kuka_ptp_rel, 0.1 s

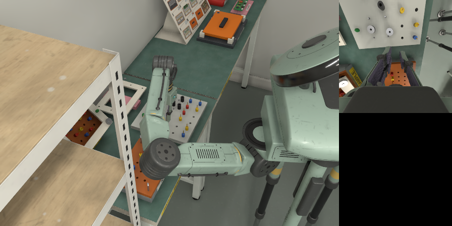R joints -31 109 72 118 -115 -96 22, 555 -214 106, 0 0 -100, -92 40 0, 21. Torso joints 570. Base. Camera 451 755 1094, 6 -71 -71, -100 -8 0

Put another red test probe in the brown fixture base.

PTP_REL {A1 2.96, A2 0.73, A3 0.52, A4 -0.09, A5 -0.02, A6 1.14, A7 -1.99}
